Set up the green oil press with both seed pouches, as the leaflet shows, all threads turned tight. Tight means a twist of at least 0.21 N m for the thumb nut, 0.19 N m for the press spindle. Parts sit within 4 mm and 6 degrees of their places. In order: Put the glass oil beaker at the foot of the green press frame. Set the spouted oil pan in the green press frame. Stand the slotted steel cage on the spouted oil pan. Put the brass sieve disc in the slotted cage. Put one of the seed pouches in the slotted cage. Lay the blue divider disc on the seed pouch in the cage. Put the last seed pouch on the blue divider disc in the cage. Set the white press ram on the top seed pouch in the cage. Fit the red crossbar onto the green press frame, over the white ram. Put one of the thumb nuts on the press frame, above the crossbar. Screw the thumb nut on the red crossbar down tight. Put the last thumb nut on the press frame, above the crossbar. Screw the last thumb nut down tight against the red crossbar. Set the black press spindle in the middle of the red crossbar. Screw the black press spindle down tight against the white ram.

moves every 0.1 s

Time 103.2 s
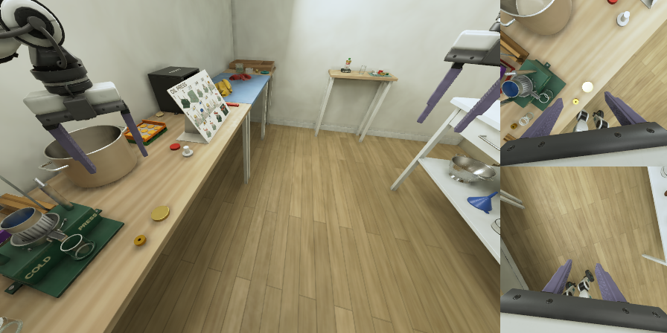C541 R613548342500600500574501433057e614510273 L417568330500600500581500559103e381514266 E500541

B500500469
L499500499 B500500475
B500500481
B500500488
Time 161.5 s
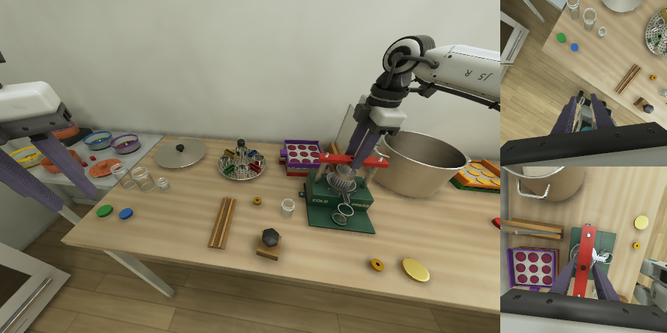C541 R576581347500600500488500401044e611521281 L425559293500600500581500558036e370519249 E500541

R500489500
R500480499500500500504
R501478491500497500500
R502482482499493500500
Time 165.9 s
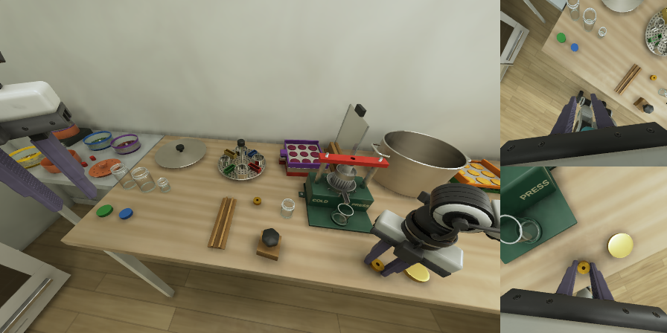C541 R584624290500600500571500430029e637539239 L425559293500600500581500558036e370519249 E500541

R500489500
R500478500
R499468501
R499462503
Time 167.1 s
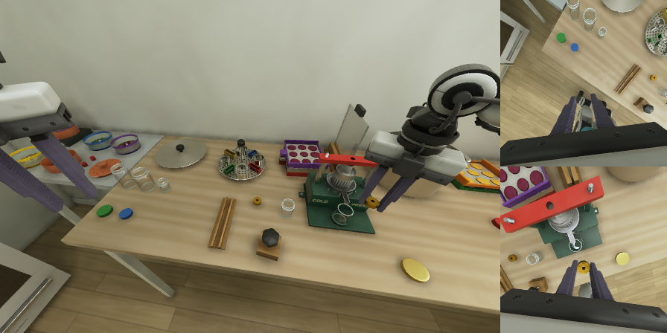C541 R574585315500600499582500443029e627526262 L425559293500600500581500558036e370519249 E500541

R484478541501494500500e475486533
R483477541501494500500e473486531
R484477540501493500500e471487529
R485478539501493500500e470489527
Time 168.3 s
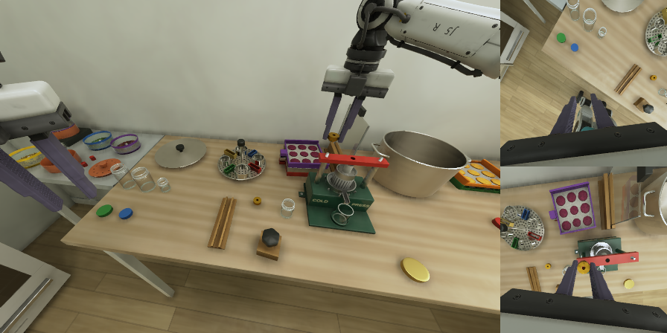C541 R558564352500600500592500462029e596514289 L425559293500600500581500558036e370519249 E500541

hold
hold
hold
R499505497
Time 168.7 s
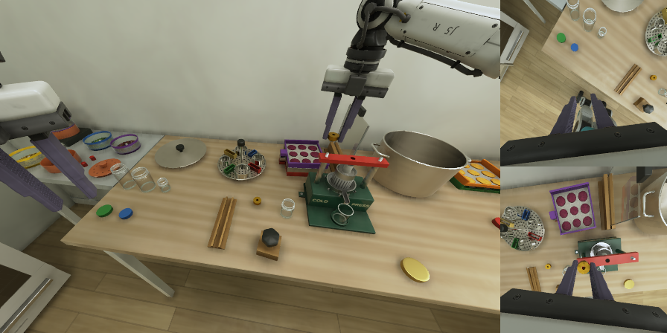C541 R558564352500600500592500462029e596514289 L425559293500600500581500558036e370519249 E500541

R498511494
R498513493
R498512494
R499512496
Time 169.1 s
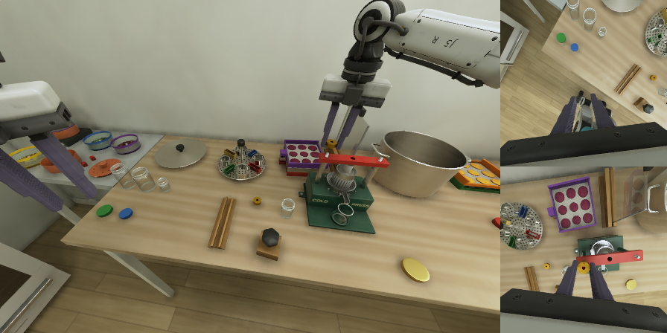C541 R558568350500600501592500462029e599516288 L425559293500600500581500558036e370519249 E500541

R499512498
R500509499
R500507499
R500506500
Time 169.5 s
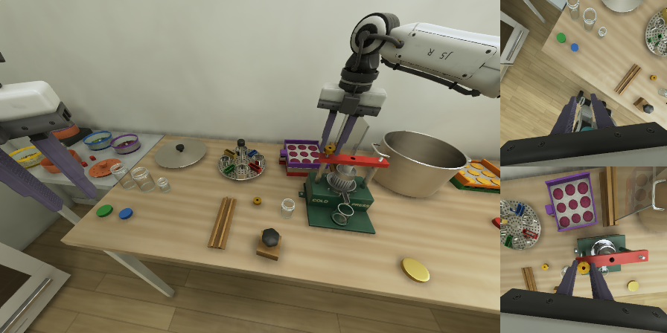C541 R557573349500600500592500462029e600518288 L425559293500600500581500558036e370519249 E500541

R500505500
R500505500
R500503500
R500501499
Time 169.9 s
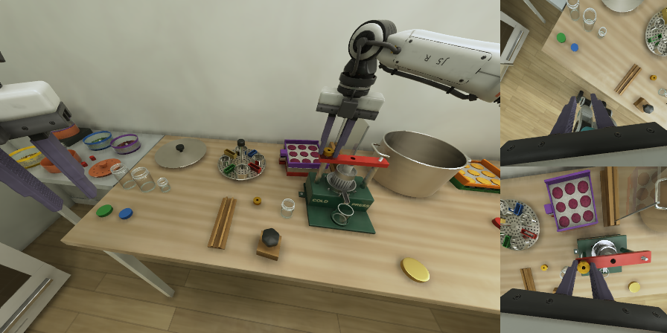C541 R557575349500600501592500462029e600519288 L425559293500600500581500558036e370519249 E500541

hold
hold
R499501499499522500490
R499501499499545500500
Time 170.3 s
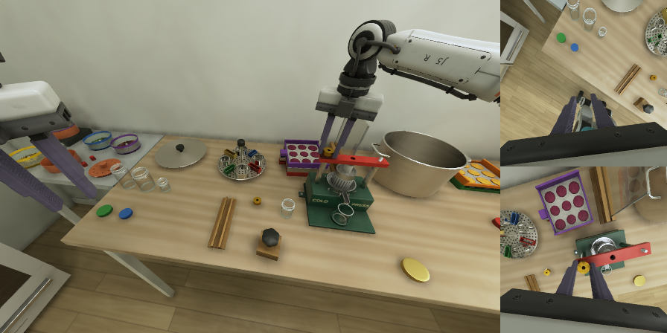C541 R557575349500600500581500442029e600519288 L425559293500600500581500558036e370519249 E500541

R500501499499554500500
R500501499500554500500e499493499
R500501499500554500500
R500501499500554500500
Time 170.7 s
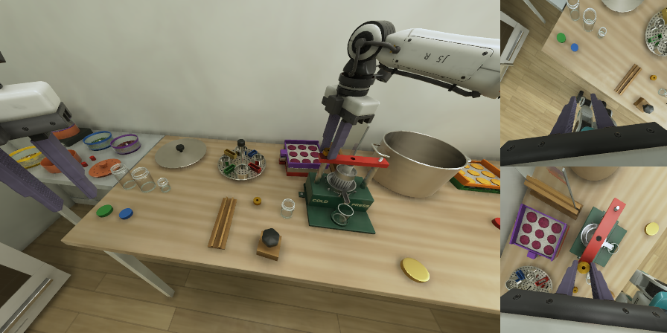C541 R557575349500600500513500401029e600517288 L425559293500600500581500558036e370519249 E500541

R500501499500554500500
R500501499500554500500
R500501499500554500500
R500501499500554500500e499493498
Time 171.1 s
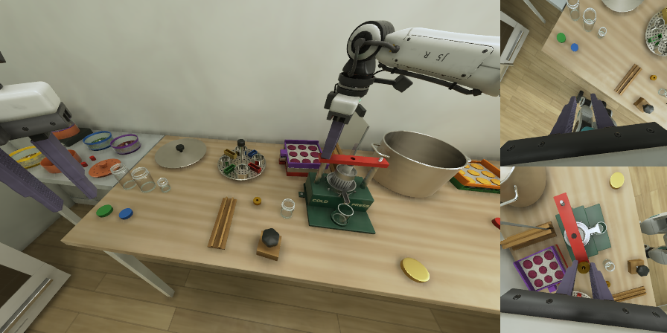C541 R557575349500600500444500417029e599516288 L425559293500600500581500558036e370519249 E500541

R500501499500554500500
R500501499500554500500
R500501499500553500500
R500501498500553500500
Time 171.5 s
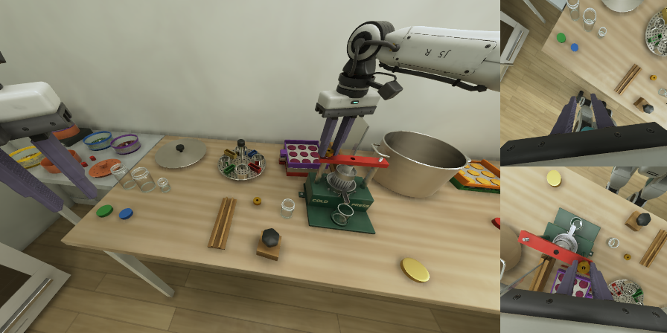C541 R557576349500600500400500494029e599513287 L425559293500600500581500558036e370519249 E500541

R500501498500554500500
R500501498500554500500
R499501498500554500500e498493498
R499501498499554500500
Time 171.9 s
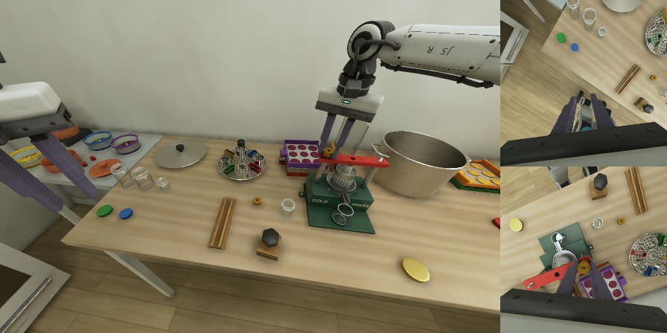C541 R557575349500600500428500569029e598511286 L425559293500600500581500558036e370519249 E500541

R499501498499554501500
R499501498500554501500
R499501499500554500500
R499501499499553500500e496491498
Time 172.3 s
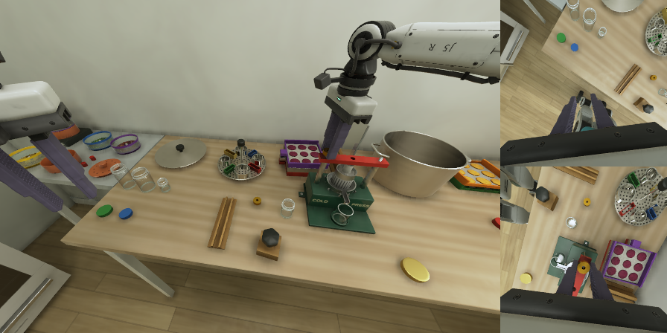C541 R557576349500600500501500600029e598509286 L425559293500600500581500558036e370519249 E500541

R499501499499553500500
R499501499500550500510
R499501499500532500508
R499501499499512500500
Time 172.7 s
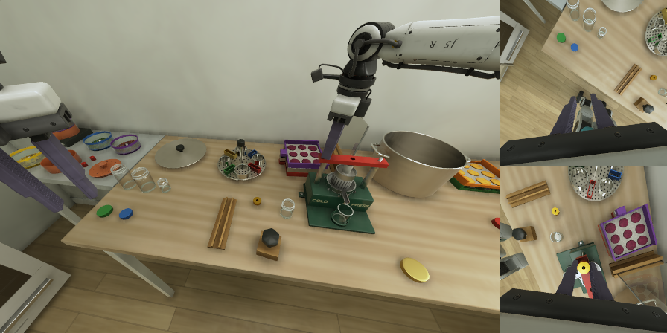C541 R557576349500600500557500582029e596506285 L425559293500600500581500558036e370519249 E500541

hold
hold
hold
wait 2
R500500500500478500500
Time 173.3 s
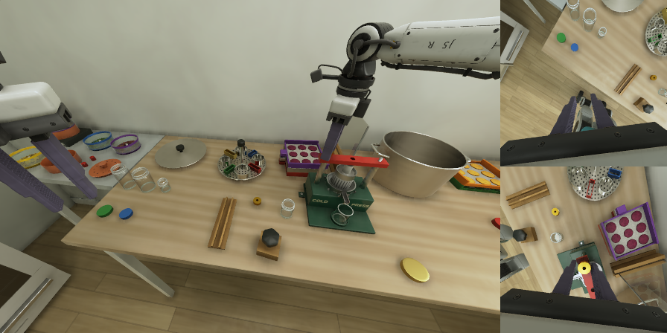C541 R557576349500600500557500582037e596506285 L425559293500600500581500558036e370519249 E500541

R500500500500457500500
R500500500500450500500
R500500500500449500500
R501500500500448500500
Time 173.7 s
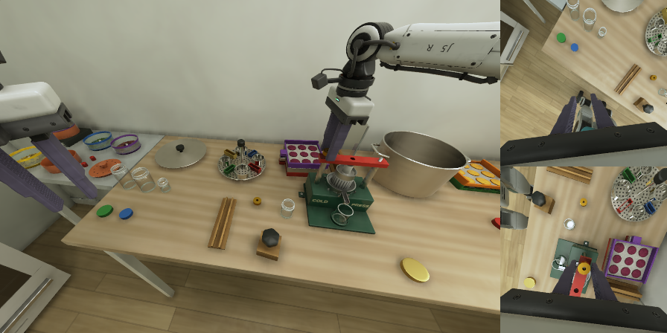C541 R557576349500600500499500600037e597509286 L425559293500600500581500558036e370519249 E500541

R500500500500451500500
R500500500500463500500
R500500500500476500500
R500500500500482501500
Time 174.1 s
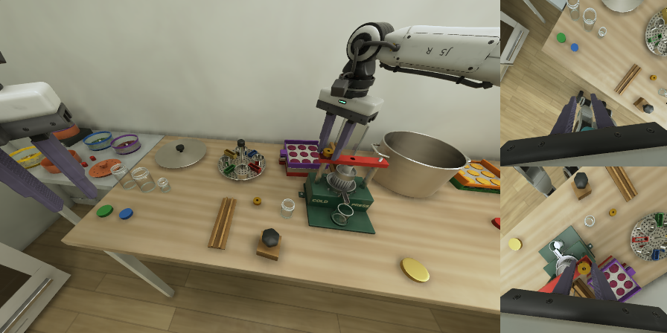C541 R557576349500600500440500580037e598511286 L425559293500600500581500558036e370519249 E500541

R500500500500484500500e500499499
R500500500500484500500
R499500500500483500500
R500500500500483500500
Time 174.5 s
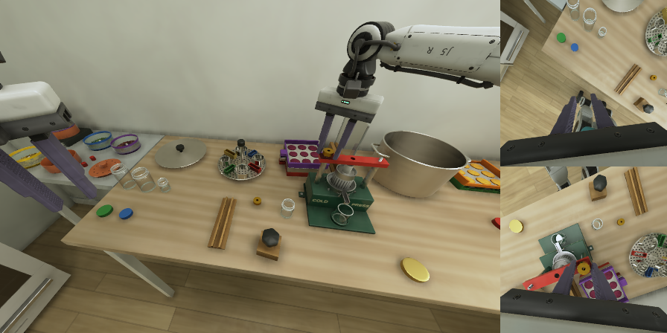C541 R557576349500600500421500562037e598511286 L425559293500600500581500558036e370519249 E500541

R500500500500483500500
R500500500500484500500
R500500500500484500500
R501500500500483500500
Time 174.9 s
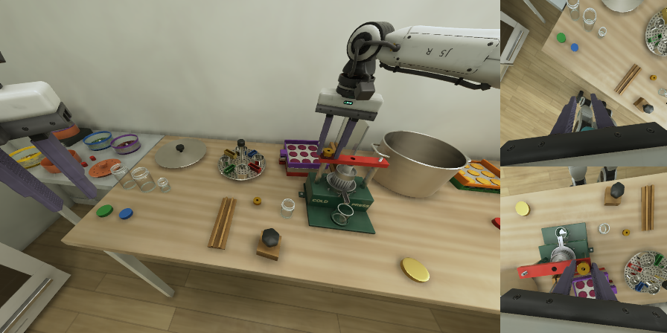C541 R557576349500600500407500537037e599512287 L425559293500600500581500558036e370519249 E500541

R501500500500483500500
R500500500500483500500
R499500500500483500500
R500501500500484500500
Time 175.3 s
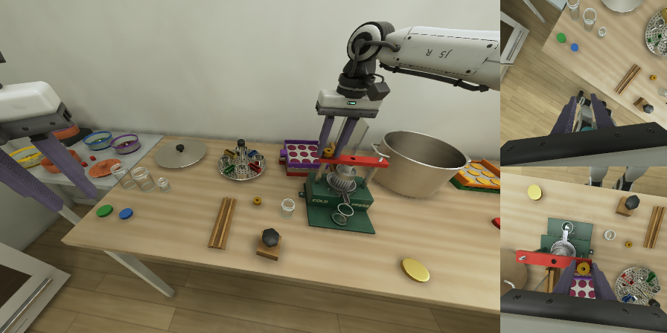C541 R557576349500600500401500511037e599513287 L425559293500600500581500558036e370519249 E500541

R500501500500484500500
R500500500500483500500
R500499500500481500500
R500500500500469500500e500500500
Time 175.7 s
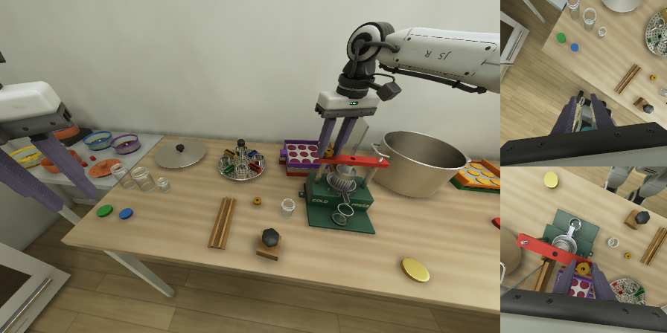C541 R557576349500600500401500484037e599514287 L425559293500600500581500558036e370519249 E500541

R500500500500456500500
R500500500500450500500
R500500500500449500500
R500500501500449500500
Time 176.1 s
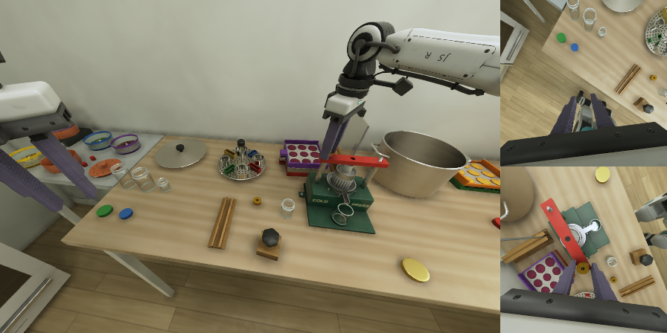C541 R557576349500600500437500423037e600515287 L425559293500600500581500558036e370519249 E500541

R500500500500449500500
R500500500500449500500e501502500
R500500500500449500500
R500500500500449500500
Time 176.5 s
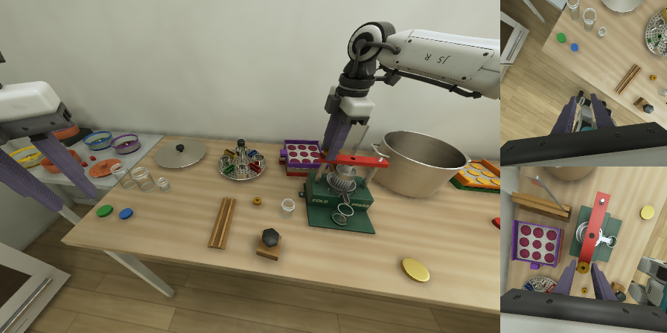C541 R557576349500600501509501400037e600517288 L425559293500600500581500558036e370519249 E500541

R500500500500448500500
R500500500500448500500
R500500500500449499500
R500500500500449499500e499500501
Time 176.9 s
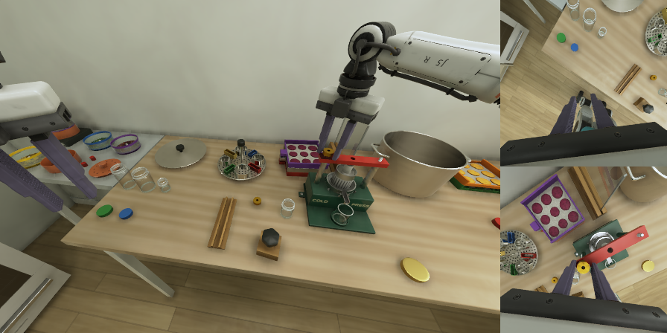C541 R557576349500600501577500436037e600519288 L425559293500600500581500558036e370519249 E500541

R500500500500452500500
R500500500500471500500
R500501500500490500500
hold
